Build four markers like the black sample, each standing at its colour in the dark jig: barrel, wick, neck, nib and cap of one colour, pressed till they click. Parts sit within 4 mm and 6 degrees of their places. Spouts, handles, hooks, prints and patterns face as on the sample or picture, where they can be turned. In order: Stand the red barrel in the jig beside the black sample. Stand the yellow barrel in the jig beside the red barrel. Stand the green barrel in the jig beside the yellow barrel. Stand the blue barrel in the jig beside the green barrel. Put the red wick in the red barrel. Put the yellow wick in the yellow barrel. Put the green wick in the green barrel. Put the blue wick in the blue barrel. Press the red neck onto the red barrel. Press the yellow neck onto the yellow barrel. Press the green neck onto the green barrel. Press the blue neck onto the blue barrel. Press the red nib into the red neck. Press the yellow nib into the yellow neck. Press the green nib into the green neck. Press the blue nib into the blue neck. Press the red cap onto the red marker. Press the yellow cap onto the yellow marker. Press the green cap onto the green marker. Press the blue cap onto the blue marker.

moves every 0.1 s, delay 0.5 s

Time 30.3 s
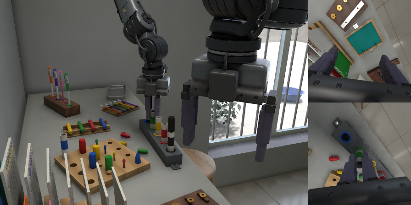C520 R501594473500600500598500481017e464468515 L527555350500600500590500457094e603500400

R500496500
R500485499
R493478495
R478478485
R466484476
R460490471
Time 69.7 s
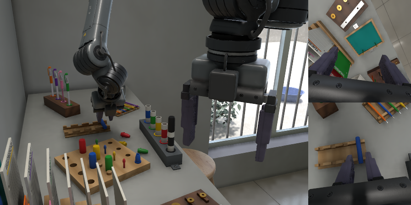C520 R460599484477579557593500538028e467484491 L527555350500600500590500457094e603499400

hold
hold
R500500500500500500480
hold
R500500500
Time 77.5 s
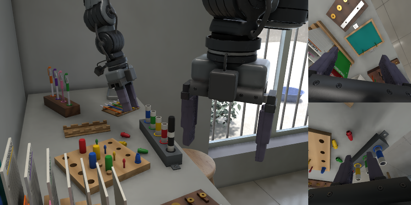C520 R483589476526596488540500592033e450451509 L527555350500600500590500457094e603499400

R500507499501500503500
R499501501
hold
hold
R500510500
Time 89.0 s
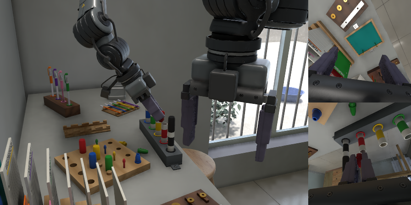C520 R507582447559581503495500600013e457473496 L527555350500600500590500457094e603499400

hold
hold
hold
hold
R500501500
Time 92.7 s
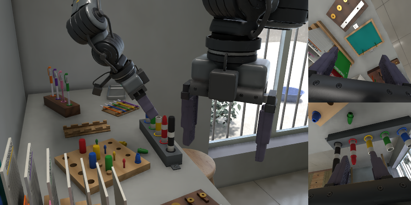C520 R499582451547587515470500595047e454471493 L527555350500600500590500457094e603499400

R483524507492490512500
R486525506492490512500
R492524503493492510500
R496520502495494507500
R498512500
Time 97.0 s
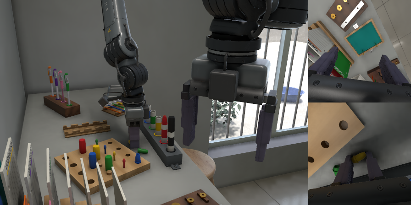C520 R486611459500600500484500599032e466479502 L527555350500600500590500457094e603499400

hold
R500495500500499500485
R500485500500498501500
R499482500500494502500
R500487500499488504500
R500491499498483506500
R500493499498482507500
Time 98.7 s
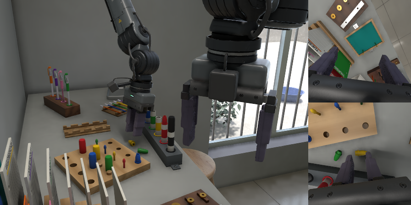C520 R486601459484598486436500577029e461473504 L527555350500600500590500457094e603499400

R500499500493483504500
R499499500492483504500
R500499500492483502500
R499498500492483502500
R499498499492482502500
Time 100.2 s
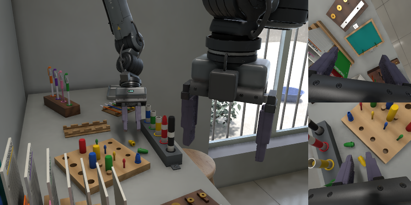C520 R485599459506579439400500490029e461472505 L527555350500600500590500457094e603499400

R501503500496490498500
R500504500498494498500
R500506501499497499500
R500505500
hold
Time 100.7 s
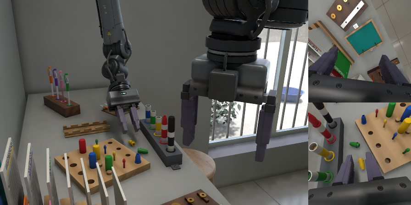C520 R485600459530568433409500459029e461475502 L527555350500600500590500457094e603499400

hold
hold
hold
R500509500
R500518500
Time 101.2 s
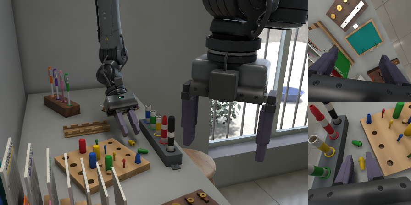C520 R485602458537565434413500451029e464479500 L527555350500600500590500457094e603499400

R502517500
R501511500
R498505500
hold
hold
R500500501500500500471
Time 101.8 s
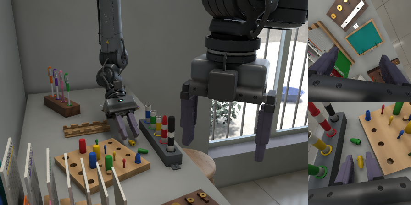C520 R485606458537565434413500451029e468483499 L527555350500600500590500457094e603499400

hold
hold
hold
hold
hold
R500499500
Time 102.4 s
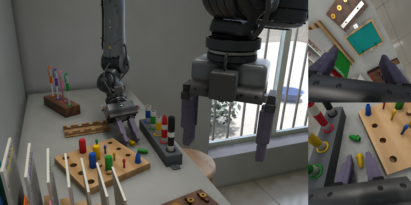C520 R485609459537565434413500451029e471486498 L527555350500600500590500457094e603499400

R500491499
R499482499501501501500
R499480500504506502500
R501482500508511503500
R503483500510514504500
R503484500511514504500
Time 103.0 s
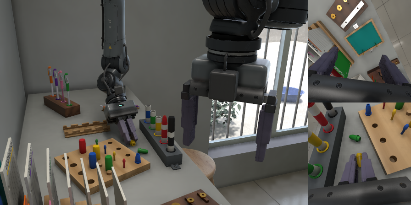C520 R485608459537565434413500451013e471485498 L527555350500600500590500457094e603499400

R503486500511514504500
R504488500512514503500e489484500
R505489500512513502500
R505490500512513502500
R505491500513514501500
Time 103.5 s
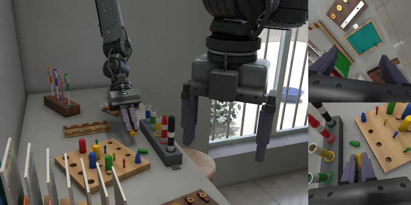C520 R485599458524574437407500464013e459472502 L527555350500600500590500457094e603499400

R506492500513514501500
R506492500513513500500
R506493500513513499500
R506493500514513499500
R507494500514513498500
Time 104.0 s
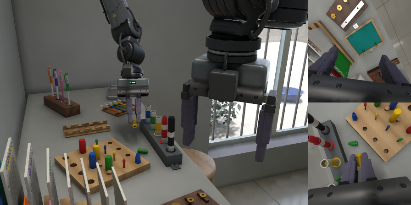C520 R488592459505587452401500490013e453463503 L527555350500600500590500457094e603499400

R507494501513513497500
R507494501513513496500
R507495500513513496500
R507495500513513495500
R507495501512513494500
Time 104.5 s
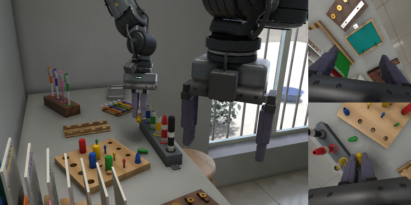C520 R491588459496596472401500513013e451460501 L527555350500600500590500457094e603499400

R507496502512513494500
R507496502513513493500
R508496501512514492500
R507496501511514492500
R507496502511513492500
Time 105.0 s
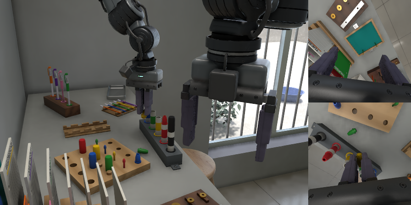C520 R495585459500600499408500540013e450462497 L527555350500600500590500457094e603499400

R507497501511513491500
R507498500510513491500
R506498500509513490500
R506498501509513490500
R505499501508513489500
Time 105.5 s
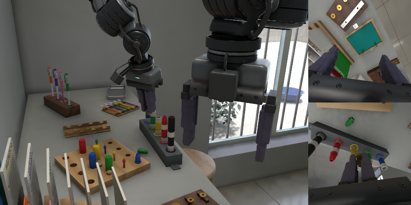C520 R499582460516597519421501562013e450466491 L527555350500600500590500457094e603499400

R505500500507513489500
R504501501507513489500
R503502500506512489500
R502503500504510491500
R502503501503509492500
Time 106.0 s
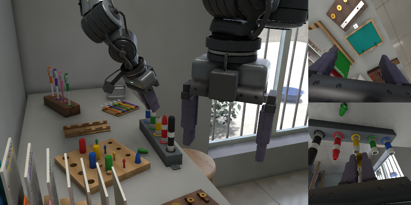C520 R502581460536589529437500578013e451469487 L527555350500600500590500457094e603499400

R501503501503508493500
R501504500503506494500
R500505500
R500506500500501499500
R500504500
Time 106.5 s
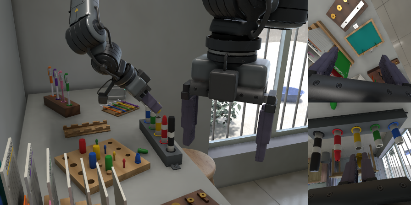C520 R504581460560575528458500591013e453472486 L527555350500600500590500457094e603499400

hold
hold
R500500500500500501500
R500501500500500502500
R500504500
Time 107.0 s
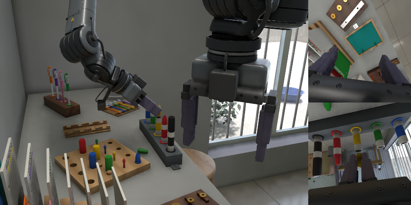C520 R504584460570567524468500595013e456475484 L527555350500600500590500457094e603499400

R500506500
R500504500
hold
hold
hold
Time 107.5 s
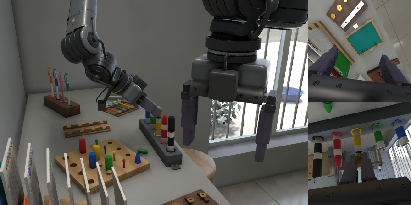C520 R504585460569568524468500595013e456475484 L527555350500600500590500457094e603499400

R501505500
R501508500
R501507500
hold
hold
hold
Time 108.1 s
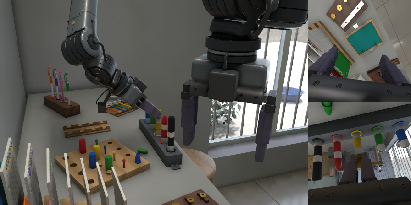C520 R504586460569568524468500595013e456476484 L527555350500600500590500457094e603499400

hold
R500503501499500502510
R500501500499500502512
R500500500
hold
hold
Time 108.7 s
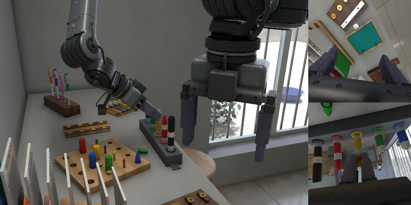C520 R505587460570567524468500595013e457477482 L527555350500600500590500457094e603499400

R500498500
R500488500
R499478500500501501500
R497478499498503506500
R496483496496506512500
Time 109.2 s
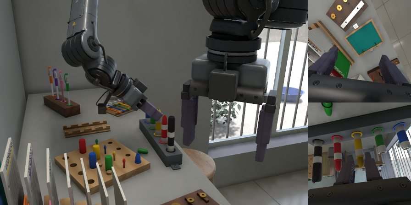C520 R505587460569568524468500595025e457477483 L527555350500600500590500457094e603499400

R495491493496508515500
R492499490496508516500
R490506487496508516500
R488510487497509516500
R488514487497509516500
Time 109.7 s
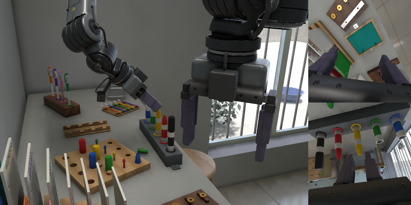C520 R504579460565573520471500596025e453470489 L527555350500600500590500457094e603499400

R489518487498508517500
R489523487498508517500
R489526488499508517500
R491530490500508517500
R493533491500507516500
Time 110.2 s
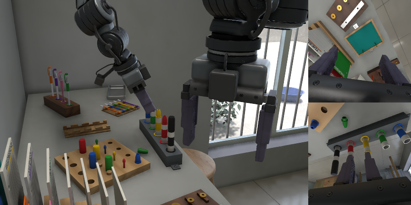C520 R498580454542591506486500599025e450463497 L527555350500600500590500457094e603499400

R496532495500506513500
R498526498500504509500
R499514499500502505500
R499504500
hold
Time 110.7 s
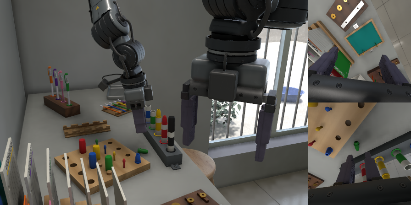C520 R493595447512599500502499600025e456471496 L527555350500600500590500457094e603499400

hold
R501510500
R500519500
R500518499
R500511499
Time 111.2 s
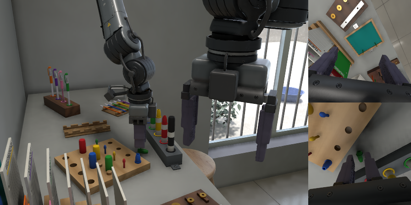C520 R492604446500600500507500600025e462479493 L527555350500600500590500457094e603499400

R500506500
hold
hold
R500499500499500500475
hold
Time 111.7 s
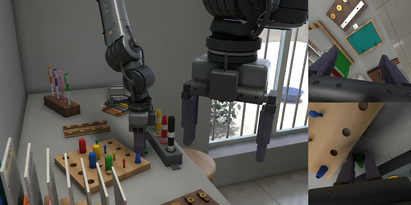C520 R492610446500600500507500600025e465483492 L527555350500600500590500457094e603499400

hold
hold
hold
hold
R500499500
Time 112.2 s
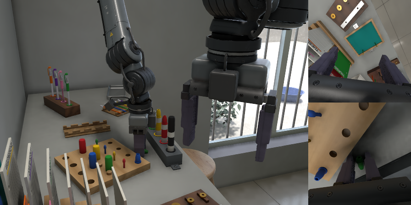C520 R492611446500600500507500600025e466483491 L527555350500600500590500457094e603499400

R500491500
R500481498
R503473488501499500500
R507469475
R512474463500499500500e497503484
R515484458500498500500
R517495454500498500500
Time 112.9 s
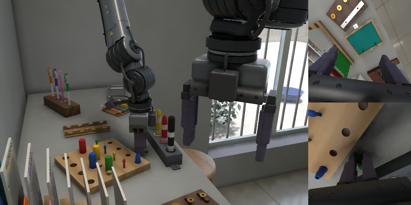C520 R492609446500600500507500600017e465482492 L527555350500600500590500457094e603499400

R517506455
R515519462500499500500
R512527470500498500500
R507526483
R503521494
